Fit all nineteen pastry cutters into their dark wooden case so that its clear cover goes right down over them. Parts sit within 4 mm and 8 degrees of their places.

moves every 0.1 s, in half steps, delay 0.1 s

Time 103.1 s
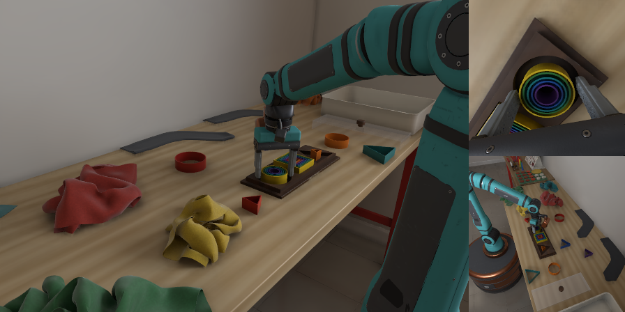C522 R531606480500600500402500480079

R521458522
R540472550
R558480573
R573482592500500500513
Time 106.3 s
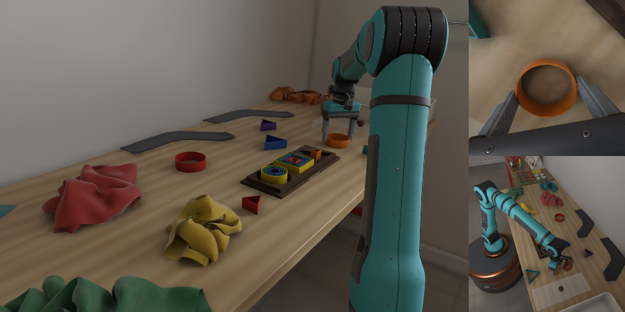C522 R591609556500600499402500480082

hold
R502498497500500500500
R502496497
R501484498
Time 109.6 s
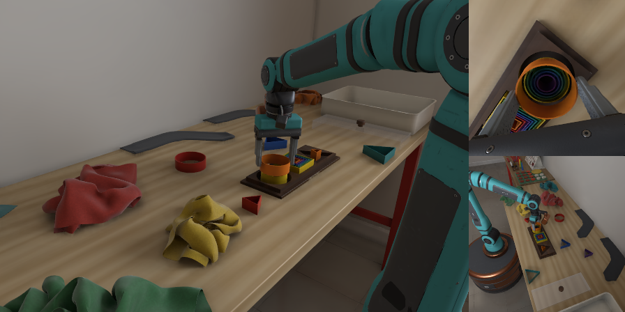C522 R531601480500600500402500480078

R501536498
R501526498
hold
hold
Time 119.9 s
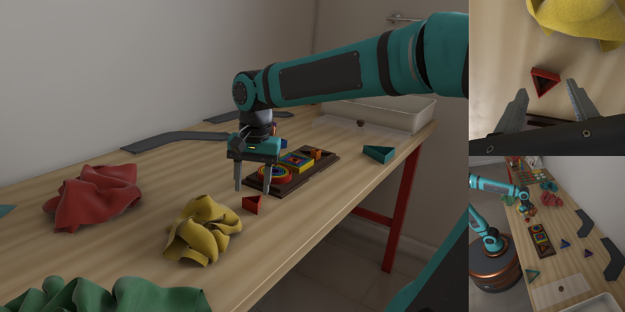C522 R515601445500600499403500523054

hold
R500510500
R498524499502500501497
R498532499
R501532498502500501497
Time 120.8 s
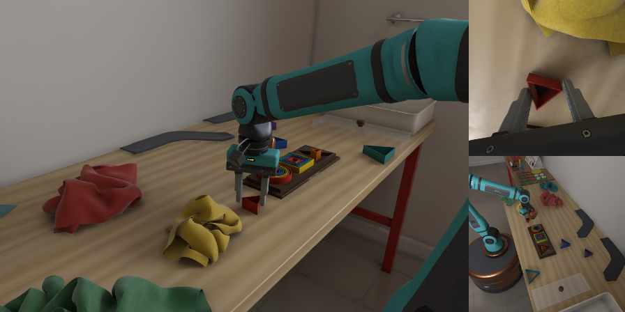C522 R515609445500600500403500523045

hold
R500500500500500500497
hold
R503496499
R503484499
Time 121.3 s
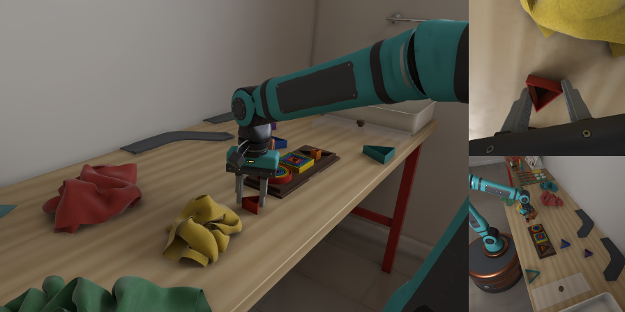C522 R515609445500600500403500523042

R503468502
R515456518500504500500
R529452541500508500500
R547454569500512500500
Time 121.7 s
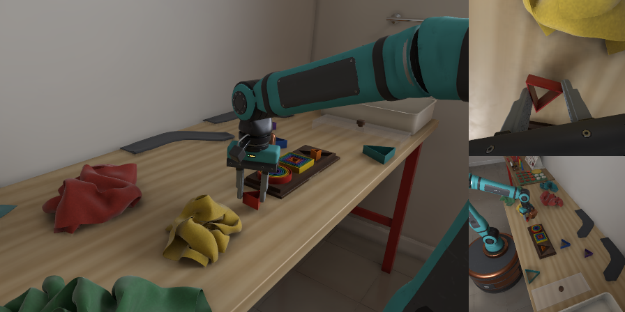C522 R516604447500600500403500524042

R562456590500514500500
R573468603500516500500
R576482610501518498500
R578492611501520498500
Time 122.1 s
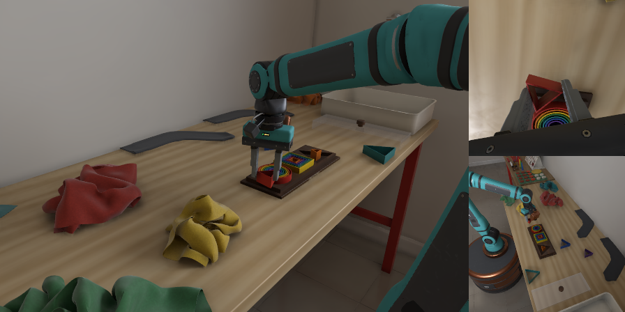C522 R527597462499600499405499532042

R578496614501520498500
R579496612501520498500
R579496612501518498500
R578496611501518498500
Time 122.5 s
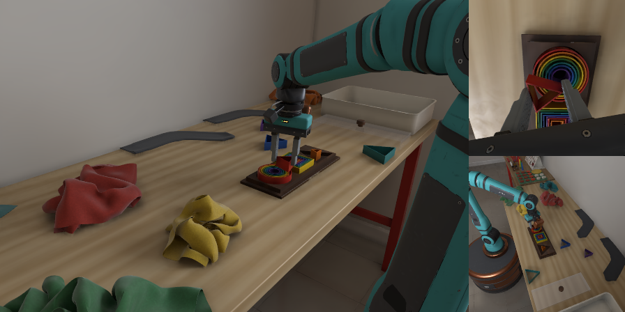C522 R540597482499600499410500544042

R578496611501518498500
R578498611501518498500
R576500610501518498500
R570502599501518498500
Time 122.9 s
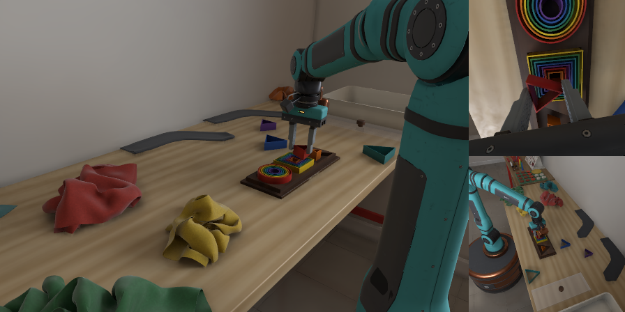C522 R554596502499600499415500553042

R560504586501516498500
R545506565503512499500
R533508546503508499500
R519504523
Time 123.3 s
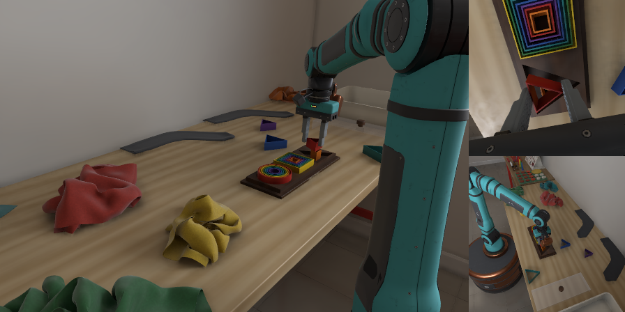C522 R564597517499600499421500561042

hold
hold
R501498498
hold
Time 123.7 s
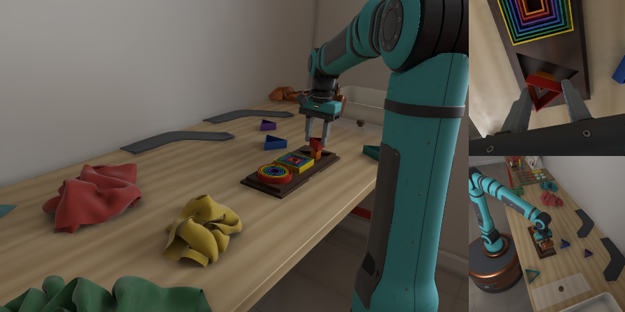C522 R565598519499600500421500562042

hold
R499500497
R500504496
R500514496
R500524496
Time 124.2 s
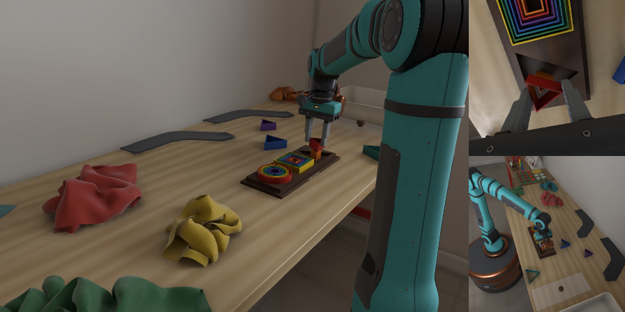C522 R565599519500600500421500562042

R499534497
R499538497
R501534498
R501524498
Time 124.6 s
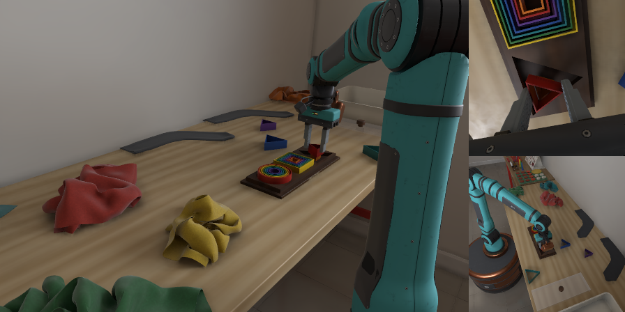C522 R565605519500600500421500562042

hold
hold
hold
R501500498500500500509
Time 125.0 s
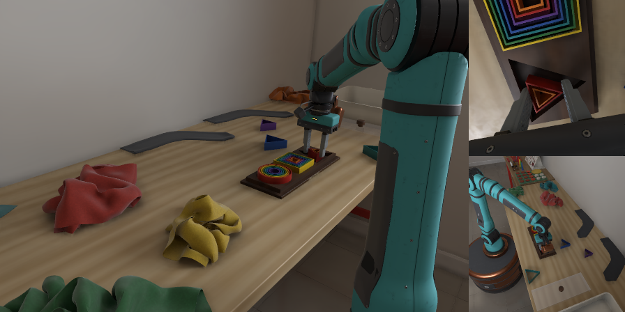C522 R565607519500600500421500562042

hold
hold
hold
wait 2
R501484498
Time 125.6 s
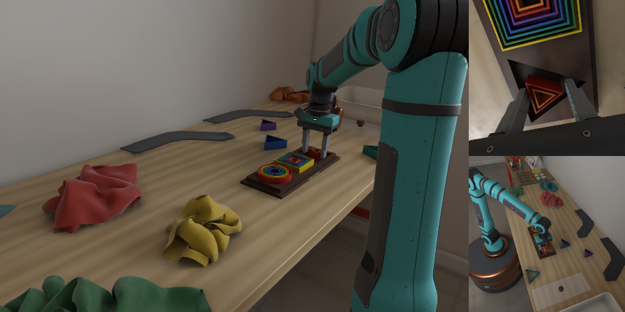C522 R565608519500600500421500562051

R501462498
R496448510500498500500
R489454529500494500500
R477468561500488500500
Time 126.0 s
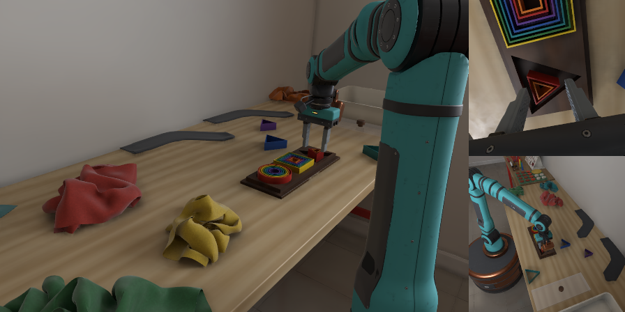C522 R564601521500600500421500561051

R464478590500480500500
R453482612500476500518
R450484620500474500500
R451488622500474500500
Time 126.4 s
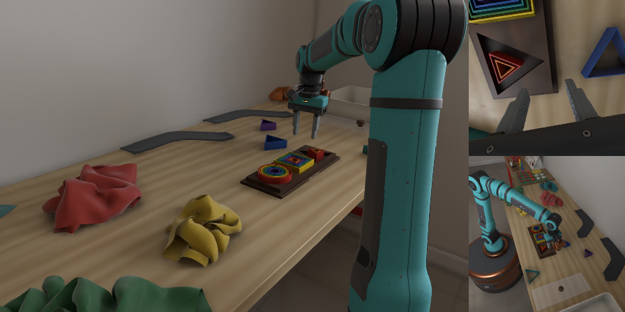C522 R557598539500600499413500550069

R451490622502474501500
R451496622502474501500
R451498622502474501500
R449504621502474501500
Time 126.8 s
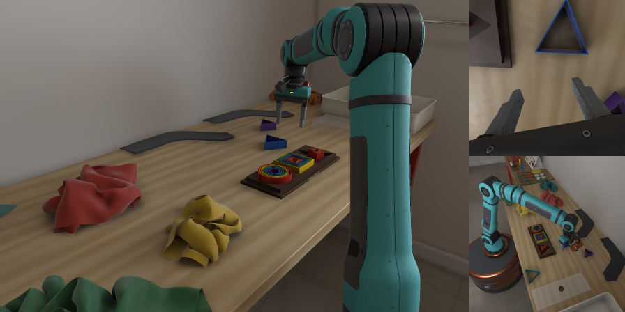C522 R548597562500600499406500535069

R449506621502474501500
R453510614502476501500
R461512603502480501500
R467512581500484500500
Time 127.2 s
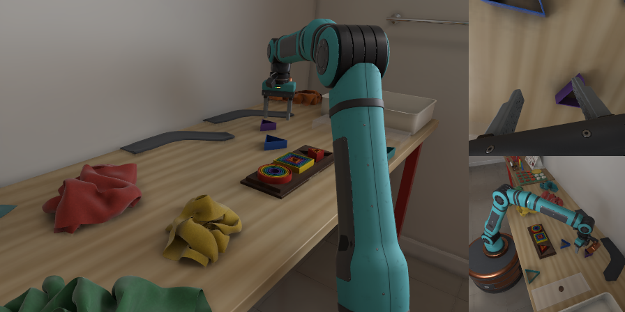C522 R539599583500600500402500520069

R475512560500488500500
R484508537502492501500
R494504517502496501500
hold
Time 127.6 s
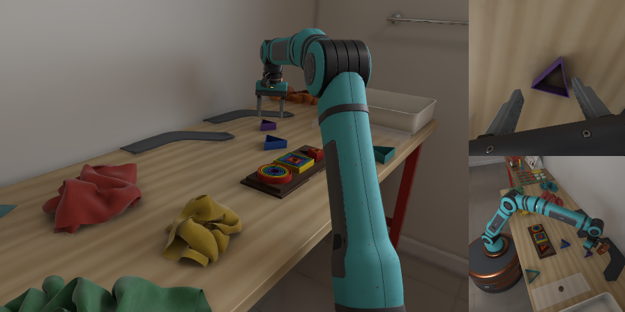C522 R536601591500600500401500515069

hold
hold
R501510498
R500522496500500500497
R500532496
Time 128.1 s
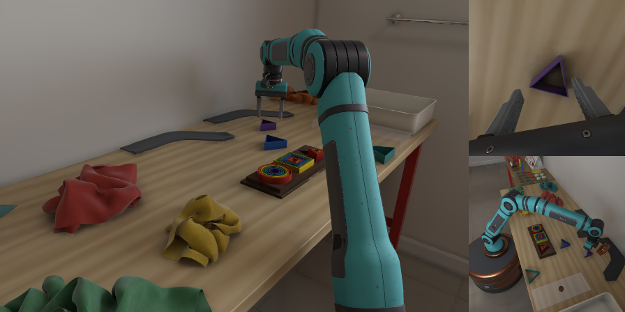C522 R536603591500600500401500515065

R500530496500500500497
R501524498
R501518498500500500497
R501512498
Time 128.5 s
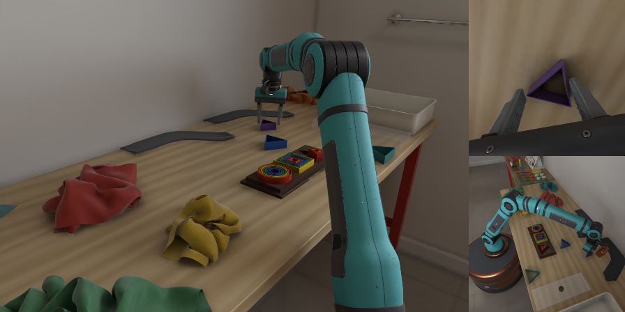C522 R535608591500600500401500515059

R501506498500500500497
hold
R501500498502500501497
hold
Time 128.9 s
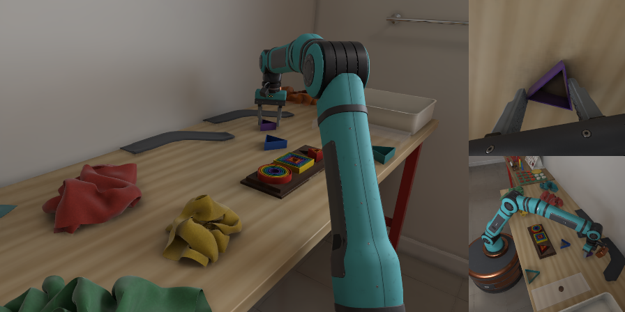C522 R535609591500600500401500514056

R501496498
R501484498
R503470495
R511460474500496500500
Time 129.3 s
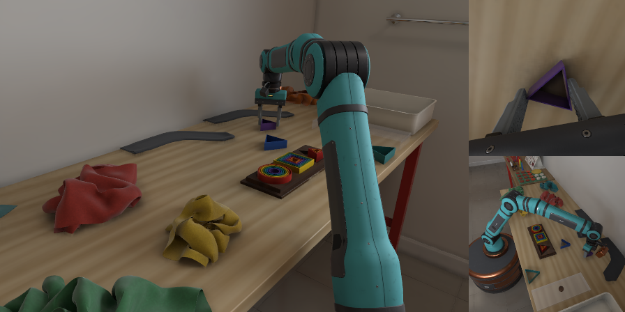C522 R536608591500600500401500514056

R523462451500490500500
R537464420500484500500
R548466395500478500500
R554468381500476500500
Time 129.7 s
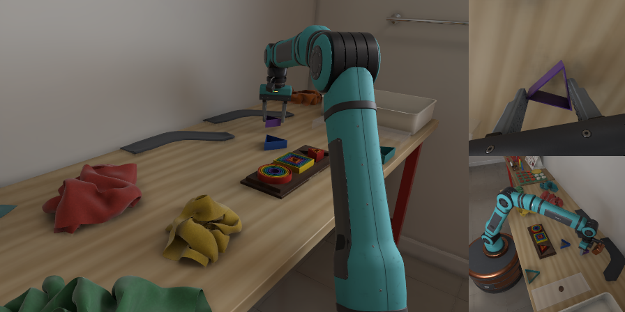C522 R541602579500600500400500506056

R556472375500474500500
R558476374500474500500
R558480374500474500500
R559484372500474500500
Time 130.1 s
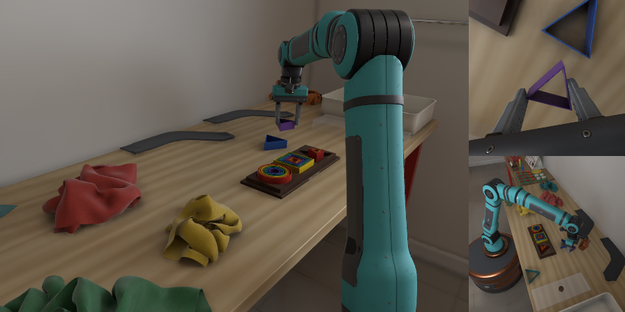C522 R551598557500600500401500490056

R558488374500474500500
R559490372498474499500
R556494375498476499500
R551498386498478499500
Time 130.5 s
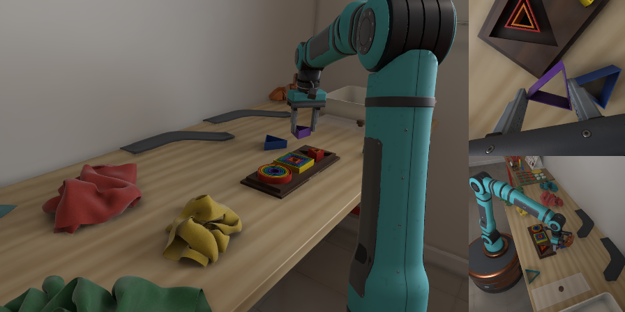C522 R561596535500600500403500474056

R544502401500480500500
R534506425500484500500
R526508446500490500500
R513506471
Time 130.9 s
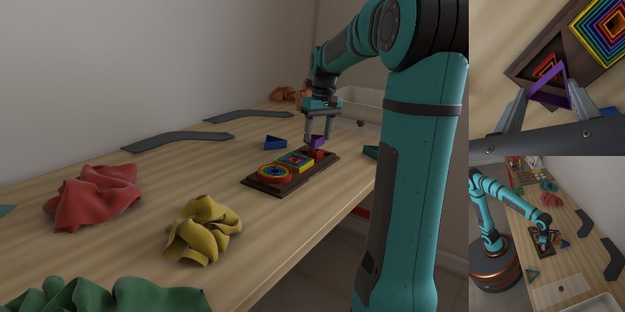C522 R568598520500600501407500464056

R507502485498498499500
hold
hold
R501496498
hold
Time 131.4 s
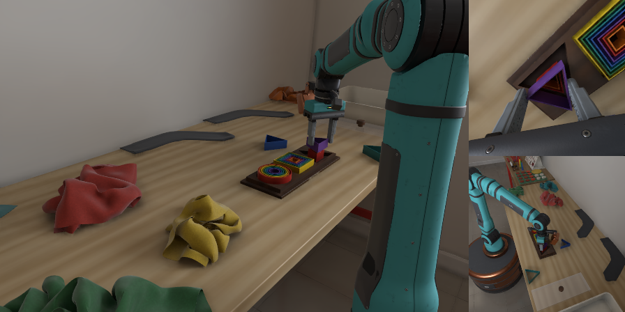C522 R569598519500600500407500463056

R500500500500498500500
R500506500
R500514500
R501524498
R501532498
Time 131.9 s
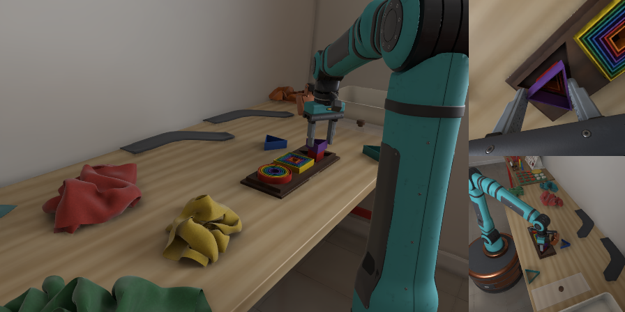C522 R568601519500600500407500463056

R502538497
R501532498
R501522498502500501500
R501510498
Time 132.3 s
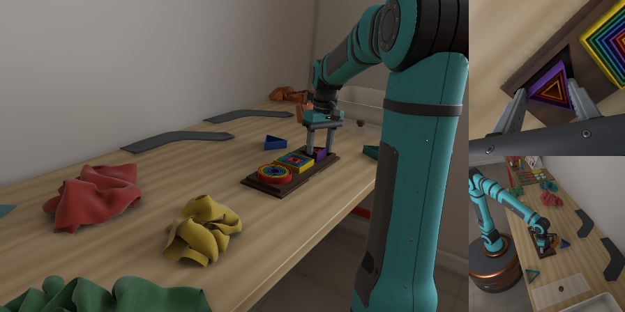C522 R568607519500600500407500463056

hold
hold
R501500498500500500510
hold
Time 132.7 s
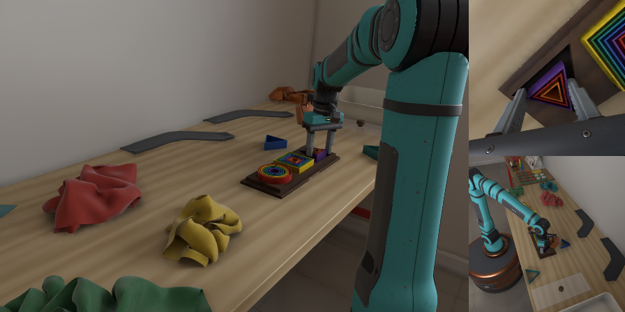C522 R568607519500600500407500463065

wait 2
R502496497
hold
R501492498
R501472498
R497452501
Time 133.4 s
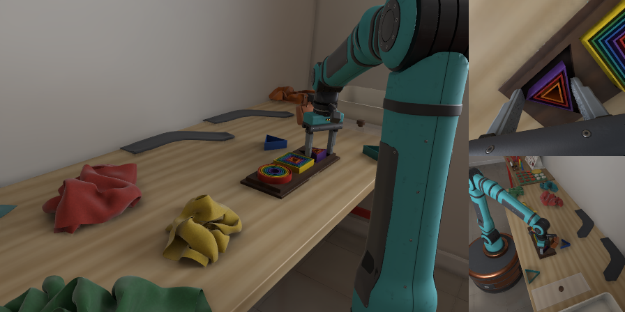C522 R568607519500600500407500463066

R484448511500508500500
R465456530500518500500
R440468552500530500500
R422476570500540500518
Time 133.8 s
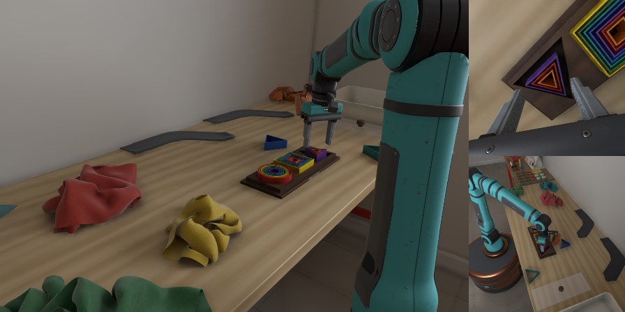C522 R565599522500600500405500469066

R411486577500546500500
R410496578500548500500
R416506573502544501500
R426512563502538501500
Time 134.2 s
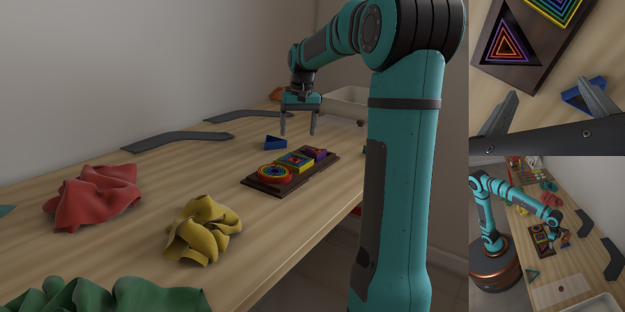C522 R549597536500600500400500496084

R443518547502528501500
R459518533502520501500
R480512518
R491504506
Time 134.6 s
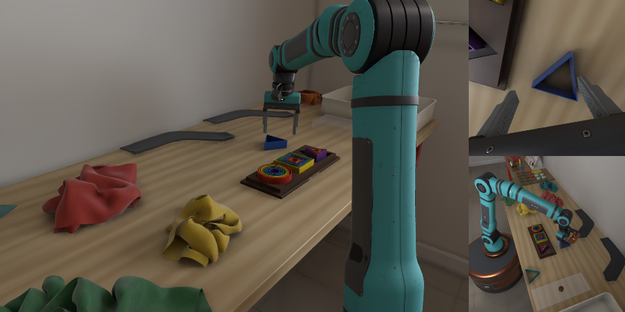C522 R539601545500600500401500513084

R498498499499502502500
hold
hold
R502510497
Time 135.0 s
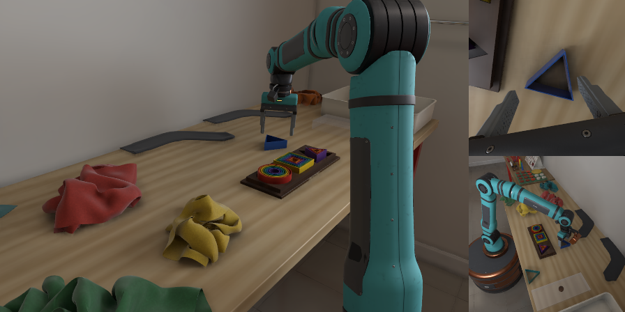C522 R538601545500600499401500515084

R500522496500500500497
R500532496
R500532496500500500497
R501526498
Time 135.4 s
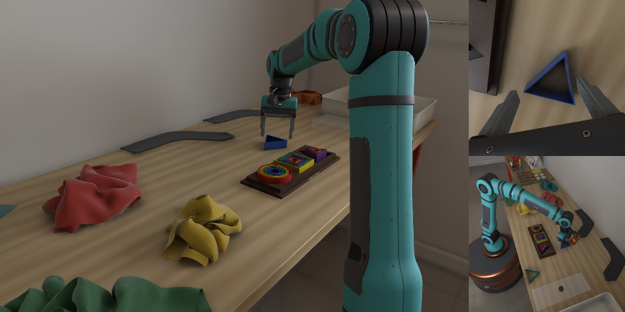C522 R538606545500600499401500515077

R501518498502500501497
R501510498
R501506498500500500497
hold
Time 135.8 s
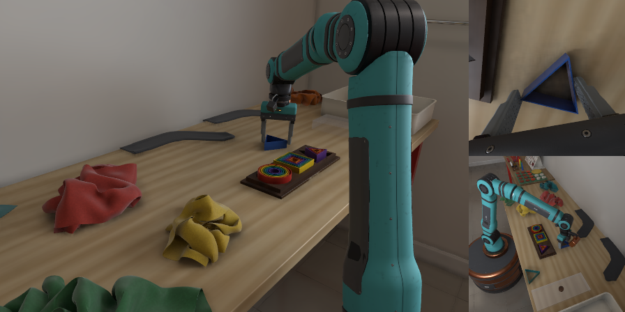C522 R538609545499600500401499515072

R501500498500500500497
hold
R502496497
R501484498
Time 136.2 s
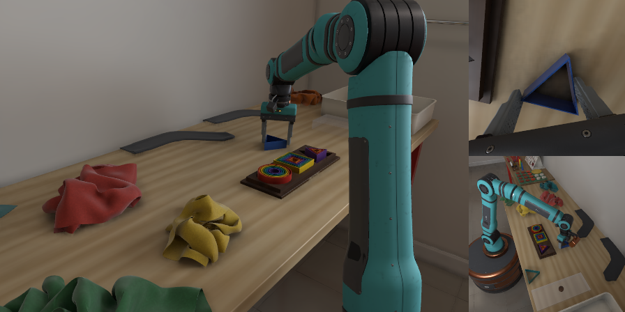C522 R538609545500600500401500515070

R505468496
R519454484500492500500
R538450465500482500500
R562450444500468500500
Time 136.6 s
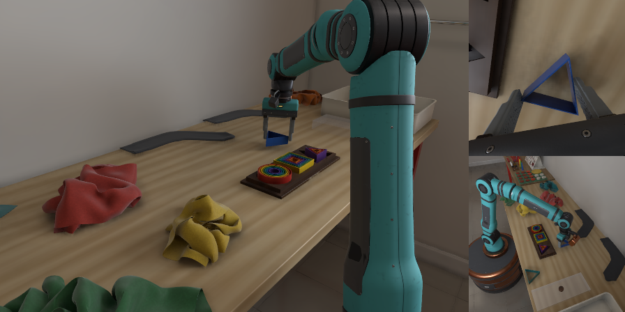C522 R541603543500600499401500510070

R582452428502460501500
R593464421500454500500
R596476420501454498500
R588490425501456498500
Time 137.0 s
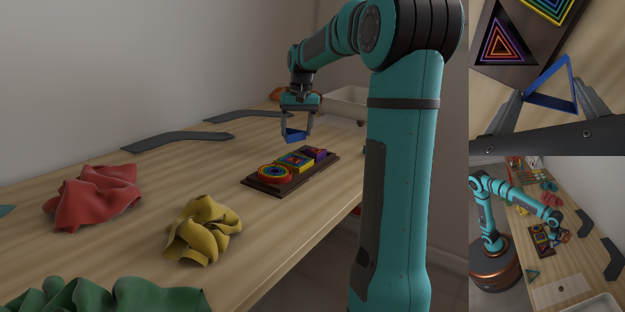C522 R556597530499600500401499484070

R578496433500462500500
R561504446500470500500
R545508462498480499500
R525508478498488499500
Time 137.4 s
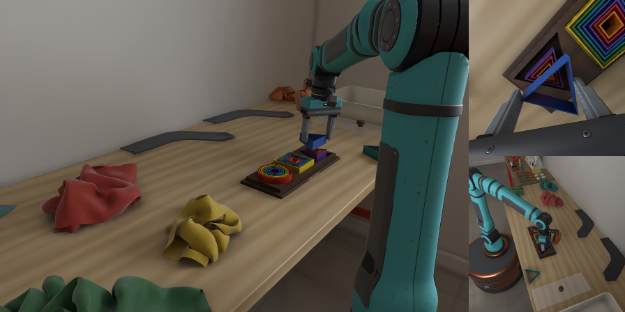C522 R568598520499600500407499464070

hold
hold
hold
R501508498
R499522497
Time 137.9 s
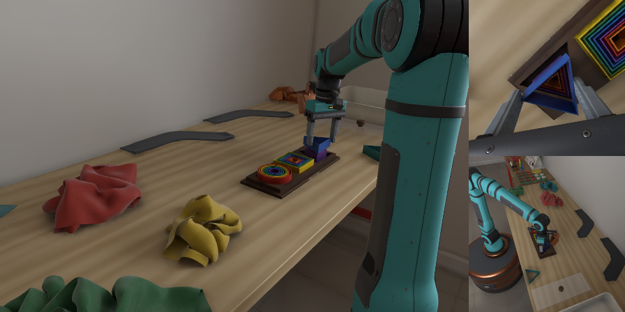C522 R569598519500600499407499462070

R499538497
R500542496
R502536497
R501524498
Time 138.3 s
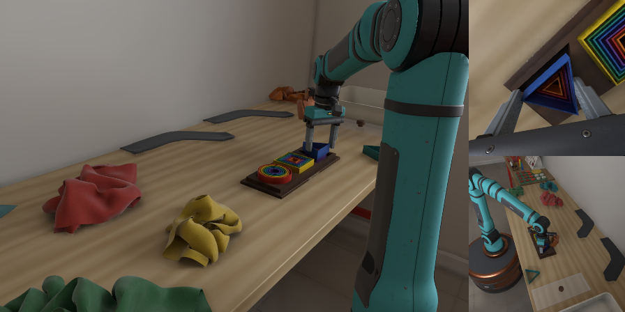C522 R569605519500600499407499462070

R501512498
hold
hold
R501500498503500499511
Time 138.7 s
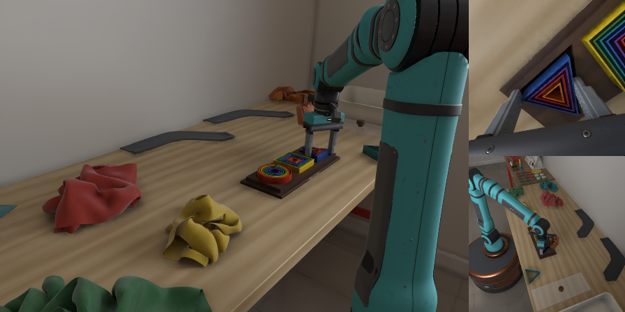C522 R569607519500600499407499462070

hold
R501498498
hold
hold
hold
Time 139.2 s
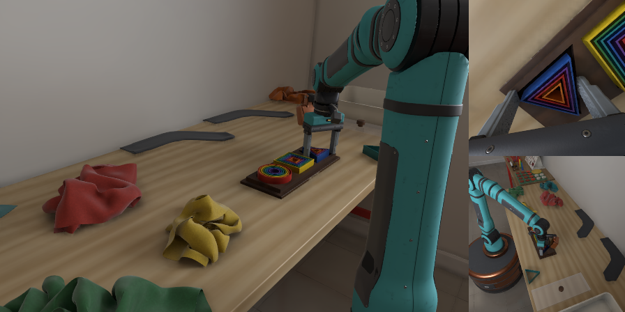C522 R569608519500600501407500462081

R502492497
R502472497
R505452499
R524450503
R550458510
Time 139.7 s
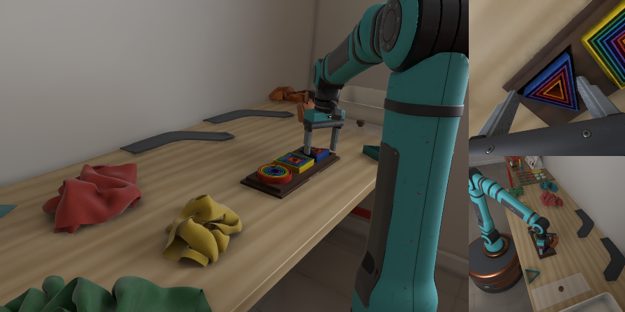C522 R569603519500600501407500462081

R587470518
R613476522500500500518
R631482527
R635490529
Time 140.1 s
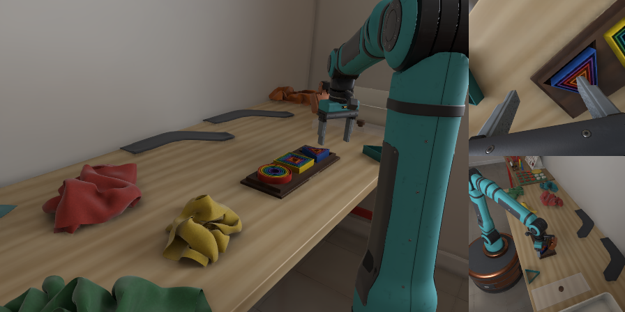C522 R585598522500600501407500462097

R637498530
R633504528
R624510524498502499500
R607514521
